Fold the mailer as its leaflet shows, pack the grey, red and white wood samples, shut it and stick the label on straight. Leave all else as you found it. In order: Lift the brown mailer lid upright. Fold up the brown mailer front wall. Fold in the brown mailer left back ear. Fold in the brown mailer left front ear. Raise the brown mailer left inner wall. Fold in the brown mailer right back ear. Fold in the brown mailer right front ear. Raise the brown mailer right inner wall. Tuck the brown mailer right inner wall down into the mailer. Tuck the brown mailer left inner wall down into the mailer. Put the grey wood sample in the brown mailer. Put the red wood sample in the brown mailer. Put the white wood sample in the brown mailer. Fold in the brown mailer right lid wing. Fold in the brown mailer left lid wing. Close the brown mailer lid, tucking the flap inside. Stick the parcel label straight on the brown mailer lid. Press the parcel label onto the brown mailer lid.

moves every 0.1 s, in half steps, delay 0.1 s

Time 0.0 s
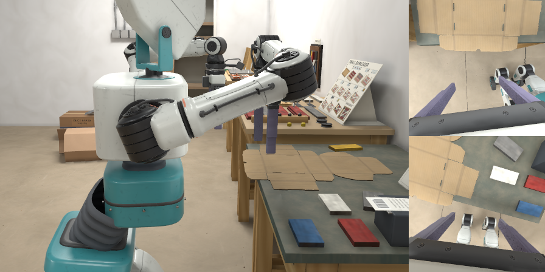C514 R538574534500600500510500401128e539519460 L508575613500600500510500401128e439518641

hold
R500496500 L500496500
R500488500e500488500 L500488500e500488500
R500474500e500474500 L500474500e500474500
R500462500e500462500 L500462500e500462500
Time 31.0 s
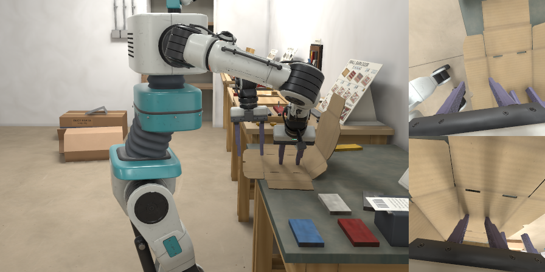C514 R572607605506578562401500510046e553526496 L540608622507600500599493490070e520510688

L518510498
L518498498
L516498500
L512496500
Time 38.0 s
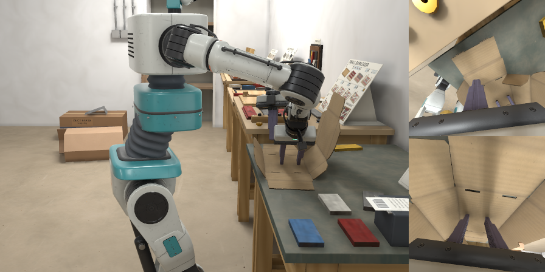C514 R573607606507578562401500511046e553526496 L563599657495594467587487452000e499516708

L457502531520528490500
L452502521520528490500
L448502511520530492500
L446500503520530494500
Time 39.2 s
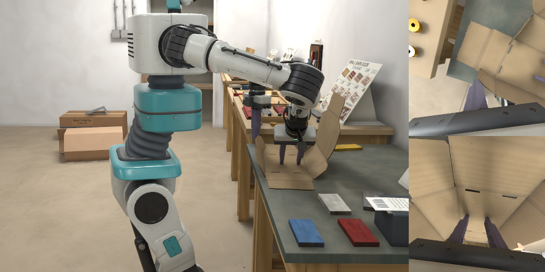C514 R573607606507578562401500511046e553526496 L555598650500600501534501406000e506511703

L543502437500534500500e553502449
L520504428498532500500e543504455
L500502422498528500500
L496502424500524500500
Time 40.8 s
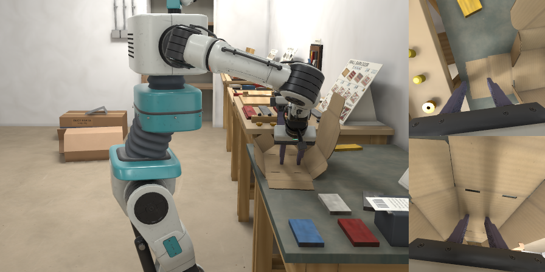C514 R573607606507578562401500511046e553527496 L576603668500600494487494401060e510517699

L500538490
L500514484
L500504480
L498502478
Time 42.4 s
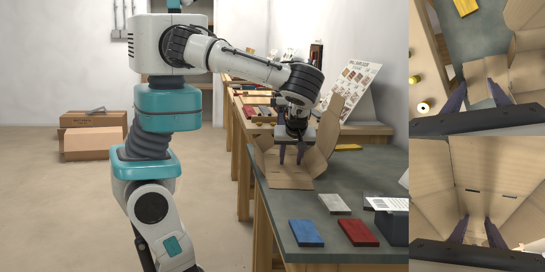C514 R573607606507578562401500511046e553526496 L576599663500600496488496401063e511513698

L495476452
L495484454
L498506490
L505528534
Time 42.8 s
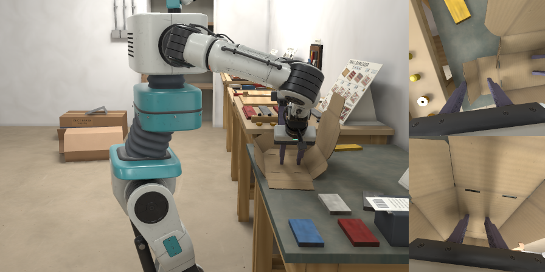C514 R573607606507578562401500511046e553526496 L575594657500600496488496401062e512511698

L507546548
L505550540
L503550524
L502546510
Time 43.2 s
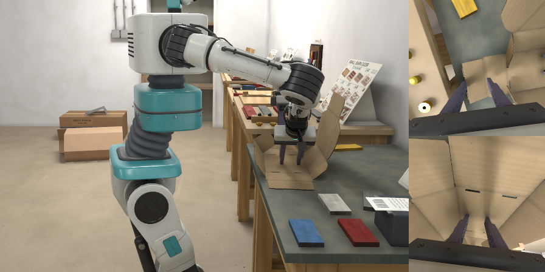C514 R573607606507578562401500511046e553526496 L576604666500600494487494401060e510516699

L502528502
hold
L502502500
hold
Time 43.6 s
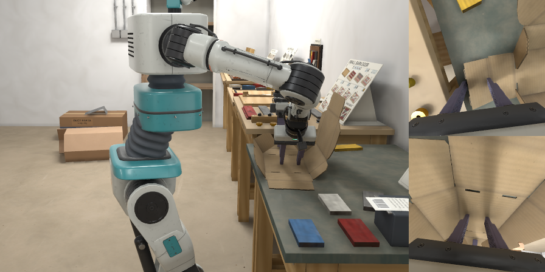C514 R573607606507578562401500511046e553526496 L576608666500600494487494401060e510518698

L502498496
L500476480
L497450458
L495436440
L490434424
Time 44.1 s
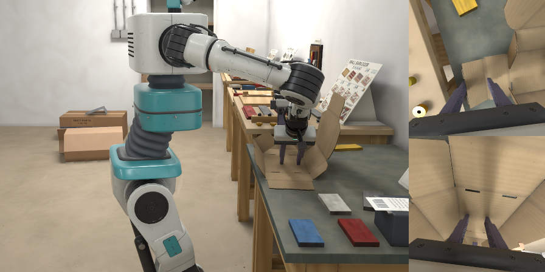C514 R573607606507578562401500511046e553526496 L575598659500600495488495401061e511513698

L490434416
L490436414496500502500
L490448410494498502500e525472473
L492464406490494502500
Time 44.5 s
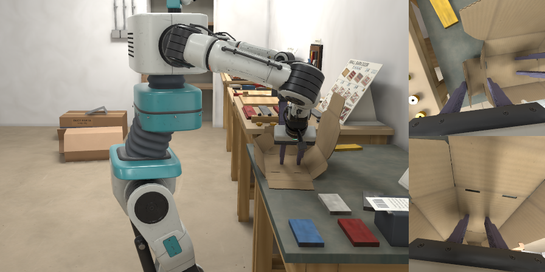C514 R573607606507578562401500511046e553526496 L573586643500600493488493401061e516507693

L496482412488482504500
L500498422488470506500
L502512430490466506500
L503524434490464506500
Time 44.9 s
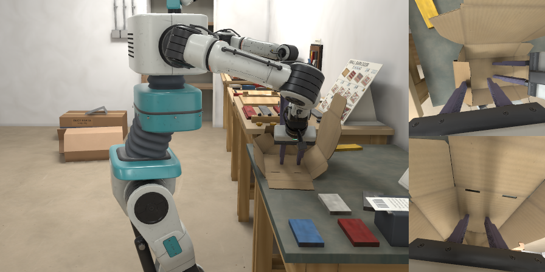C514 R573607606507578562401500511046e553526496 L572582624498599486504486401061e521507686

L503534440490464506500
L505532450492464508500
L510492482494464508500
L510448512494464508500
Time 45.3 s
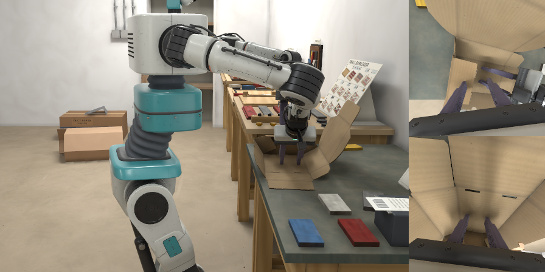C514 R573607606507578562401500511046e553526496 L573585612497598480534482408061e524510681

L513424526494464508500
R494522496496498502534 L511430524494464510500
R494502494e504490504 L506468516492466512500
R490478486492500502500 L498508506490466512500
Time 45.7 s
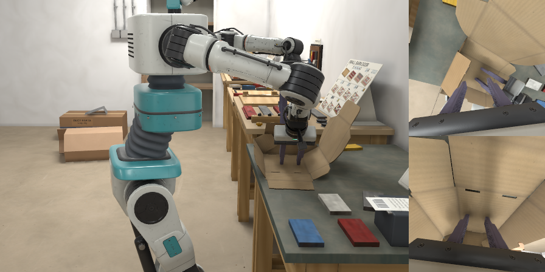C514 R573607605507578562401500511046e553526496 L574572617497597476556482420060e522505685

R483452460482502502500 L490534496490468512500
R476438429472502503500 L486544492488468512500
R476442409468502503500 L486548492488468512500
R484450402468502505500 L488548492488468514500e488524514
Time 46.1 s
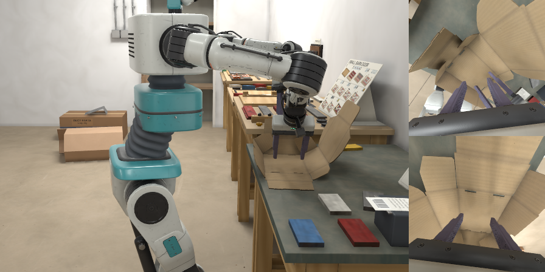C514 R568596592506588547401500512080e552515489 L572581616495594466578483440060e519511688

R502466396474500505500e477454459 L490548492488468514500e488524512
R518480392478500504500 L492548492486468514500e486534512
R530492391480500504500 L492548492484470514500
R534500397482500502500 L494548492484472516500
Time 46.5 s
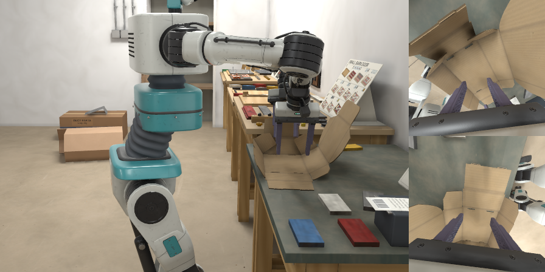C514 R570590572504594533401500513080e546508479 L570590614494590456590487459060e516518691

R532510427488500502500 L498548494484474518500
R531526461492500502500 L498548492482474518500
R542554483494500500500 L500550494482476516500
R554570495496500500500 L500552496486480512500
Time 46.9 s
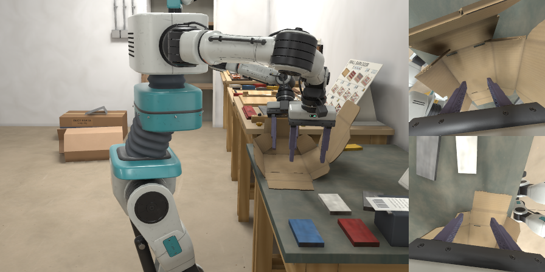C514 R577594558502597525401499513080e544509477 L569600612492582444598496480060e514528691

R540556505 L500550496492488508500
R518530518 L500544498
R507518528502500498500 L500526500
R503516532504500498500
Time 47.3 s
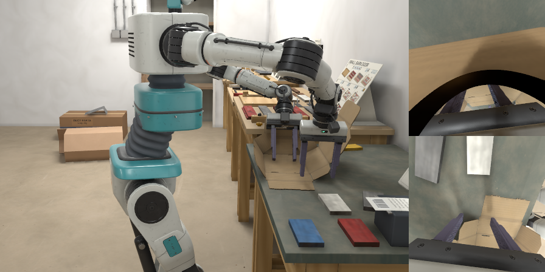C514 R584604560502597524401499513080e549513483 L569607612492578438599500487060e513532689

R487510526504500498500
R461498527508498500500
R435490535516496502500 L498528500
R417490546524494503500e477502471
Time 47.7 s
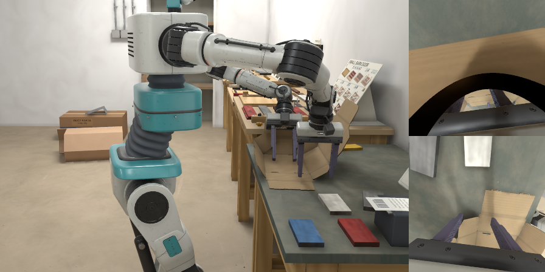C514 R579603565506595530401502515082e547514481 L569607612492578438599500487060e513532689

R429492552530494501500
R459486549536498497500
R475488551538498497500
R487494556538498497500
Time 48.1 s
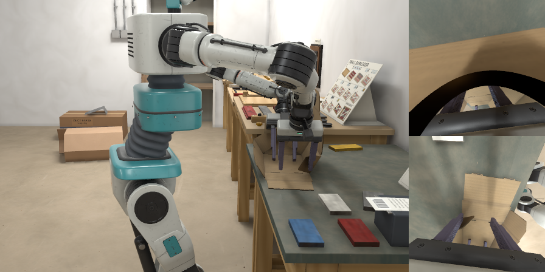C514 R568601576507585553401500513080e541516475 L569607612492578438599500487060e513532690

R503504564536500497500
R509512562528498497460
R485506530504492496460
R460494489480488494460
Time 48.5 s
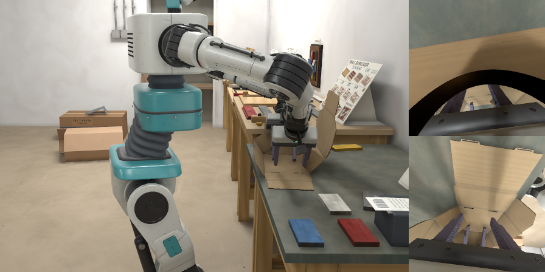C514 R568602587508574567401500511080e542521477 L569607612492578438599500487060e513532690

R461488455472484493500e496470488
R471492437470482491460e492464482
R474494431470478491460
R474494433472476493474
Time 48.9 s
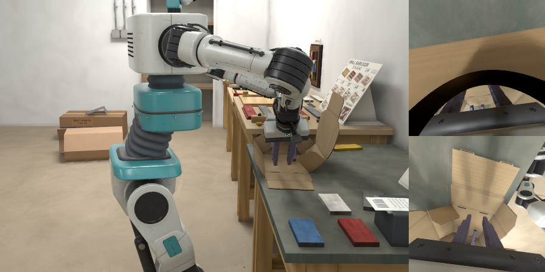C514 R559599575506587550401510496005e540515473 L569607612492578438599500487060e513533690

R471496441474476493500
R465498453474474493500
R459498463474472495500
R453500471476472495500
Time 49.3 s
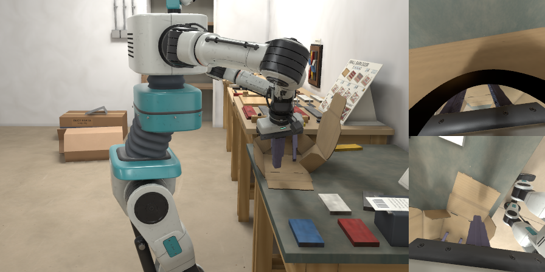C514 R551598564504594533404513474000e538512471 L569607612492578438599500487060e513533690

R452502483476472495500
R450504493476472497500
R448502503478470498500e547496555
R448502511480470498500e554492571
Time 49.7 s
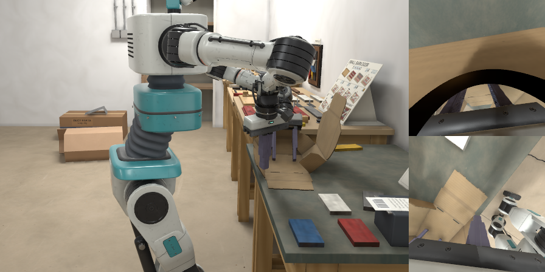C514 R541598562502598519411510455000e546511479 L569607612492578438599500487060e513532690

R456502521480470498500e558496585
R469502527480470498500
R491500532484472500500
R515500536488474502500
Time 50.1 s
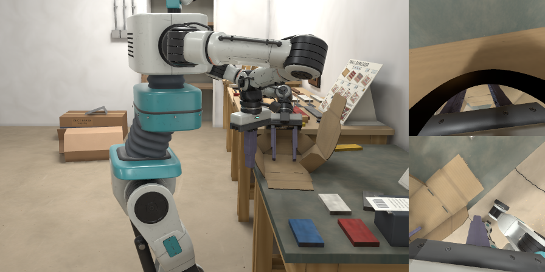C514 R532598567501600504424504435000e557511498 L569607612492578438599500487060e513532689

R549502527492472502500
R574502518496468502500
R582502520500466500500
R575502532502466500500
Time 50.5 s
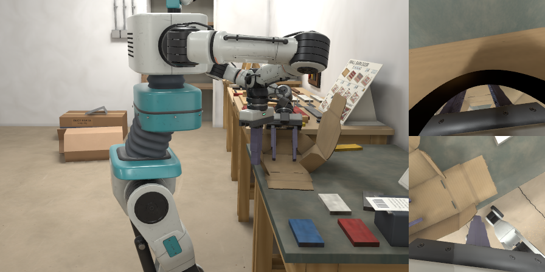C514 R543598572500600499441499420000e559508503 L569607612492578438599500487060e513532689

R557502551502468500500
R539502563500468500500
R520504572500470500500
R508502572502476498500
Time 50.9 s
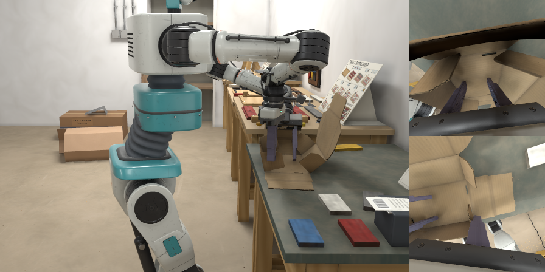C514 R553598585500600499465499406000e562508515 L569607612492578438599500487060e513532690

R501502544502486498500
R502502514
hold
R502502500
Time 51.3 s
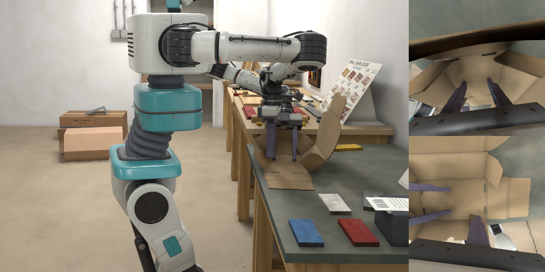C514 R553598591501600500471500404000e563509520 L569607612492578438599500487060e513532690

hold
hold
R504504500
R506504500
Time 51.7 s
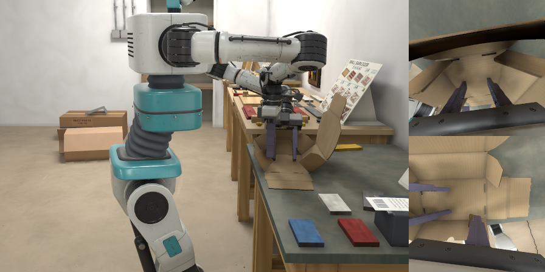C514 R553598591501600500471500404000e563509520 L569607612492578438599500487060e513532690

hold
hold
hold
R542504487500494502500
R573504468500486504540
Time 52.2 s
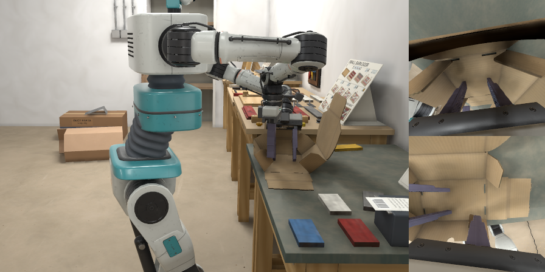C514 R557598590501600500472500404000e562509519 L569607612492578438599500487060e513532689

R559502435502484502540e488488432 Le502508494
R524502405504484500540e478486400
R504502392504484500540e467488389
R498504390504486500540
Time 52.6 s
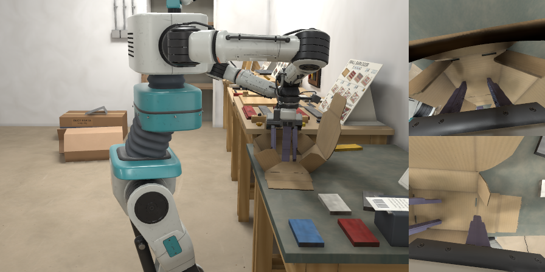C514 R564598575500600502483502402018e558507500 L569607612492578438599500487060e513532689

R496508390504492500531
R494514398504496500500
R494520430
R499528466
